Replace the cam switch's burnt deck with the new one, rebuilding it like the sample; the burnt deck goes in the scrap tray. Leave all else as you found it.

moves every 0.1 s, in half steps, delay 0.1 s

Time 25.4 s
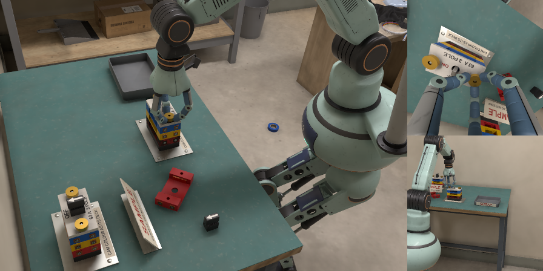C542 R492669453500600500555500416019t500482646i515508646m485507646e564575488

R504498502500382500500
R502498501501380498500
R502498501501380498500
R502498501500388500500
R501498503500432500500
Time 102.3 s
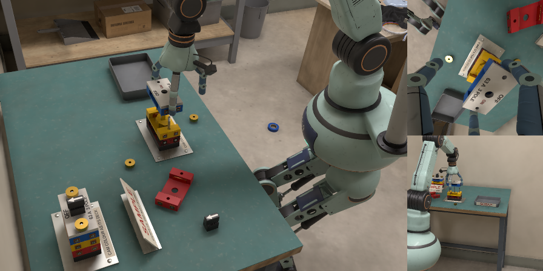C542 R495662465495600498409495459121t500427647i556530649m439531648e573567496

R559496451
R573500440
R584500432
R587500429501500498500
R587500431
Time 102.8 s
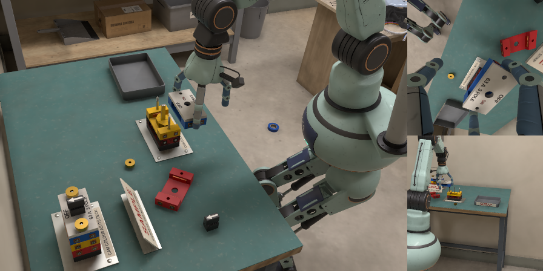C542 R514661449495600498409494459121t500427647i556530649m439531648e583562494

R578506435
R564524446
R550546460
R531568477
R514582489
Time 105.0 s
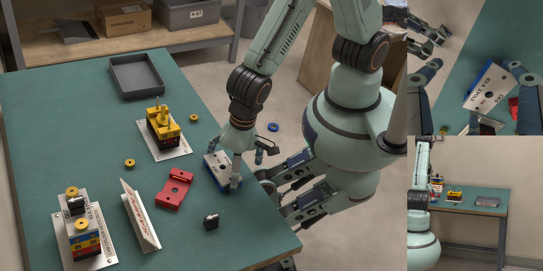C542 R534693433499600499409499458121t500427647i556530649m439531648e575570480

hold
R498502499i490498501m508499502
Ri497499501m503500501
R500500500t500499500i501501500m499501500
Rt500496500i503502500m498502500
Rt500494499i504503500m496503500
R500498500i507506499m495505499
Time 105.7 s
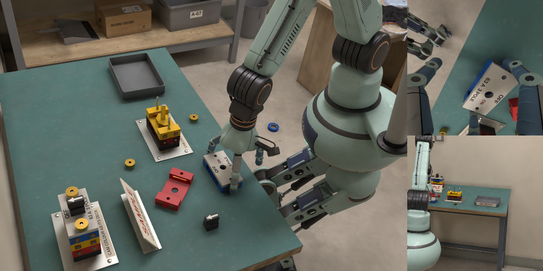C542 R534693433499600499409499458126t500424647i559531649m436532648e575570480

R500486500t500499500m498504499
R500468500i505504498m500503499
R500442500t500501500m500502499
R497420501t500501500i502502499
R492404507
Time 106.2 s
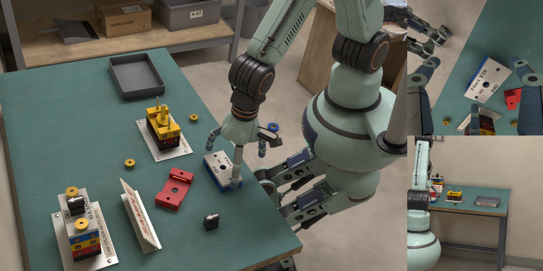C542 R534684433499600499409498458137t500423647i566537647m434537647e578567483

R481398517m500501500
R456418536499500502500
R433444556
R418474569500502504500
R412492573
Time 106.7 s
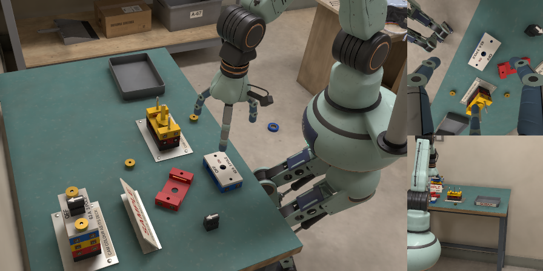C542 R523663443498600498409497458138t500423647i566538647m433538646e584561492

R413500574500500504500
R413504574499500506500
R420516570
R430532562500500504500
R452564539
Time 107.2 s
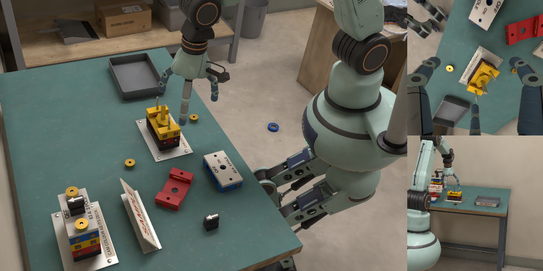C542 R500665462494600497409493459138t500423647i566538647m433538647e576565496

R477588520
R493582505
R499556502
R500528500
R502508501499502502500
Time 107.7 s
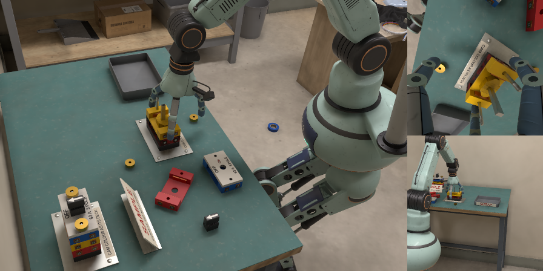C542 R495682467493600497409493458138t500423647i566538647m433538647e566571495

hold
hold
hold
Rt500504500i496498500m505497500
Ri489494503m512493503
Ri489494502m512493502
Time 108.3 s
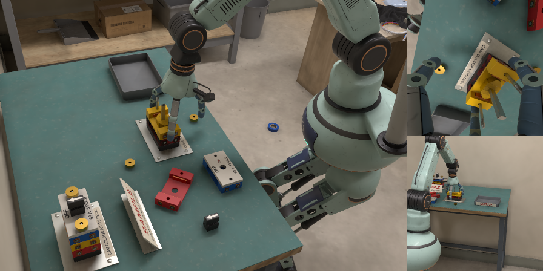C542 R495683467493600497409492459132t500425647i564537647m437537647e566571495

Rt500501500i490495502m511494502
Ri488494502m511494501
Ri485493502m513494501
hold
Rm512496501
R502502501
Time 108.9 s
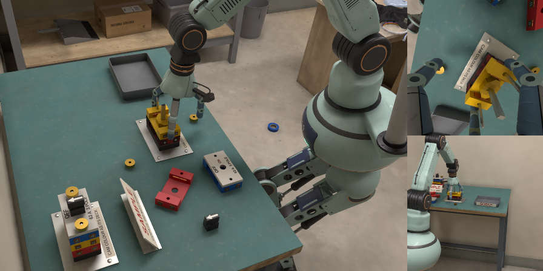C542 R495683466492600496409492459122t500427647i559533648m442531648e566571495

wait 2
R502492501
R502480501500500500500
R500462500499500502500
R500446500498498504500
R500440500497498505500
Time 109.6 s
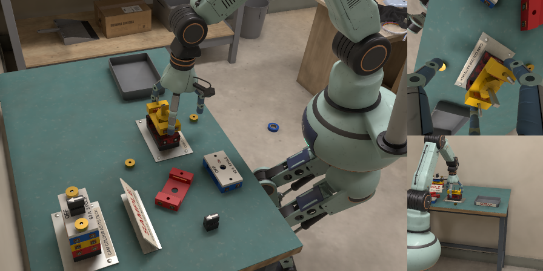C542 R495677466492600496409491459121t500427647i559532649m442531648e568570495

R498440499497500505500
R498450499
R498462499499500502500
R502472496
R511478492
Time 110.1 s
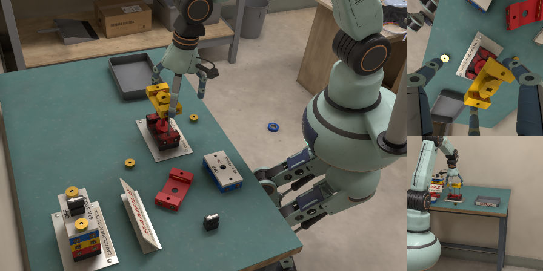C542 R495664466488599494410487459120t500427647i559530649m442530648e575565498

R525486481
R540494468
R556500454
R569500440
R578498435
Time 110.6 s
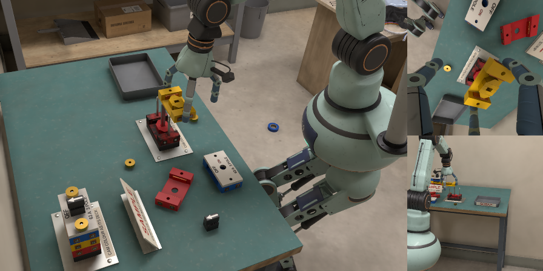C542 R507662456488599495410487459120t500427647i559530649m442530648e582562497

R584498432
R584500432501500498500
R578502435
R566510445
R554520457
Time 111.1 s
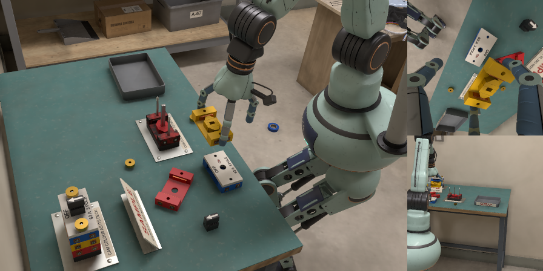C542 R526662440488599496410488459120t500427647i559530649m442530648e588559495

R536540471
R519558483
R508566493
R503562499
R502546501
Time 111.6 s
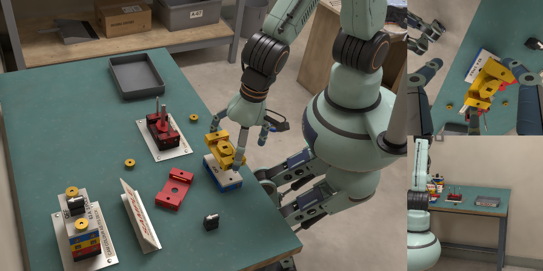C542 R533676434489599495409488459120t500427647i559530649m442530648e586561490

R500528500
R500512500
hold
hold
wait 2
R502506501
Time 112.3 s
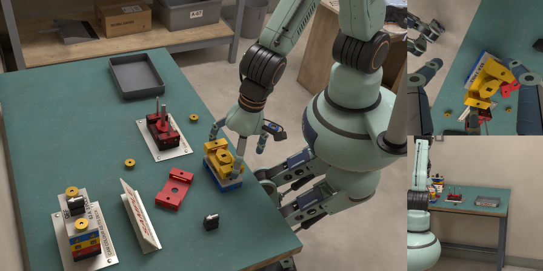C542 R533681434489599495409488459120t500427647i559530649m442530648e583563487

R502512501498500499500
R503518499499502497500
R501518498
R501516498
R502514501
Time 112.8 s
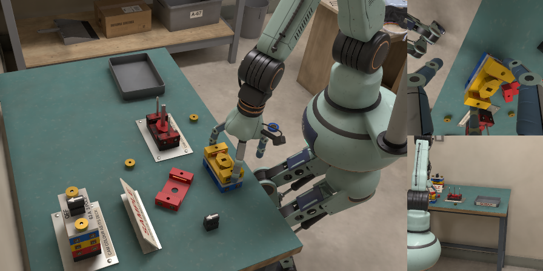C542 R533685434490599495409489460120t500427647i559530649m442530648e581565485

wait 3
R498502499i490498501m509498501
Ri497499501m503499501
Rt500499500i501501500m499501500
Rt500496500i503502500m497502500
R500500500t500494499i504503500m496503500
R500498500t500496500i506507500m494506500
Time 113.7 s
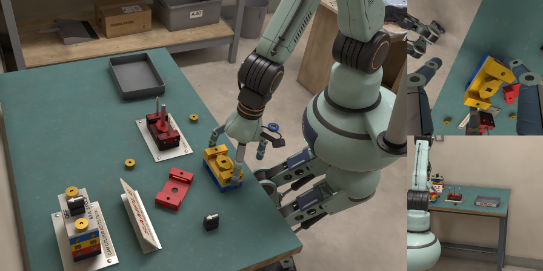C542 R533686434490599495409489460126t500424647i561531649m439531648e581565485

R500484500t500499500i503505499m496506499
R500468500i502504498
R500444500t500501500m499503499
R497426501i501502499
R485418513
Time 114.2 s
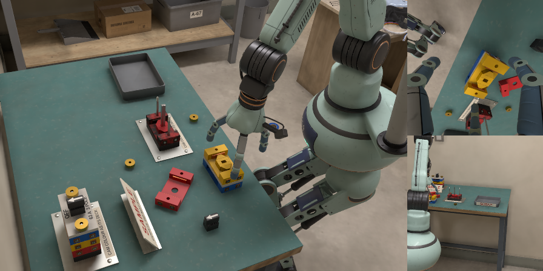C542 R533675434490599495409489460137t500422646i566537647m434538647e586561490

R467422526
R444450546499500502500
R425478564
R414494572501498503500
R414500572500498504500
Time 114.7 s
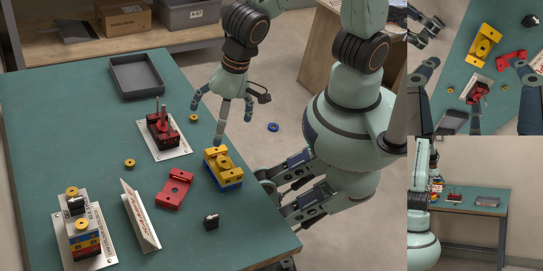C542 R520663445489599494409488460138t500423646i566538647m434538647e587560496

R413504574
R417510571
R426536562501500503500
R441564549500500504500
R463588531
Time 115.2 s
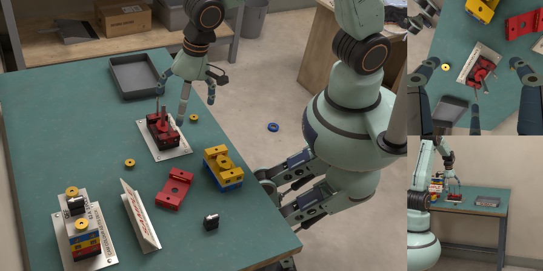C542 R498669464487599493410486459138t500423646i566538647m434538647e578564497

R488598512
R499584502
R502556501
R502526501
hold
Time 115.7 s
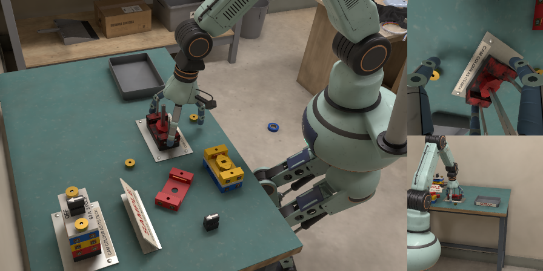C542 R495689467486599493410485459138t500423646i566538647m434538647e566571495

R501500498
hold
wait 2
Rt500505500i493496501m507496501
Ri490494502m511494502
Ri490494502m510494502
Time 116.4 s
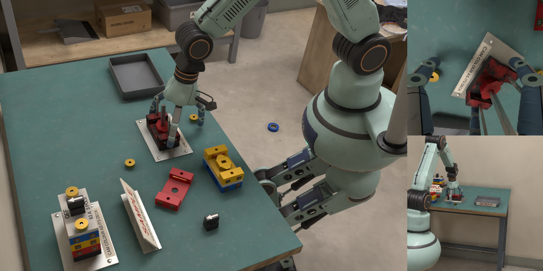C542 R495689466486599493410485459134t500424647i565537647m435537647e566572495

Ri491495501m509495501
Ri489494501m512493501
Ri489495501m513494501
hold
Rm512496502
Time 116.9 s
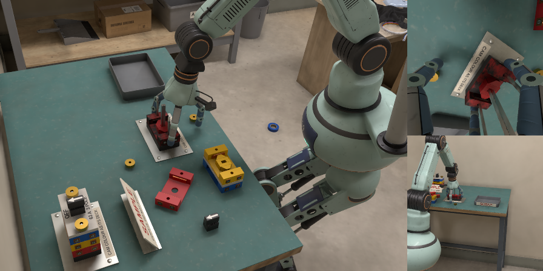C542 R495689466486599493410484459122t500428647i559532648m442532648e566572495

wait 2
R502492501
R502480501
R502460501499500502500
R500444500
R500436500499500502500
R498434499499500502500
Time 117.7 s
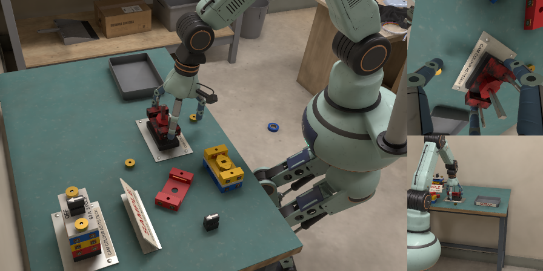C542 R495681466485599493410484459121t500428647i559532648m442532649e570569496

R498438499498500504500
R498444499
R498452499
R497464501
R495476511
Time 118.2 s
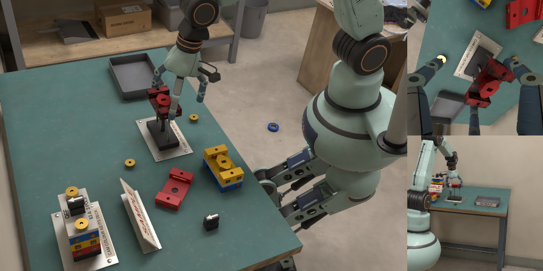C542 R495666466483598492410482459121t500428647i559531648m442530649e577564499

R491486524
R484494543
R478498560500502500500
R468500580
R463500595
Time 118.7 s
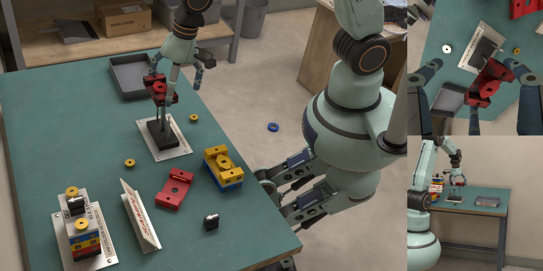C542 R491662475483598492410482460121t500428647i559531648m442530649e577564501

R459500604502502501500
R459500604
R459498604500502500500
R461500603500502500500
R460500603
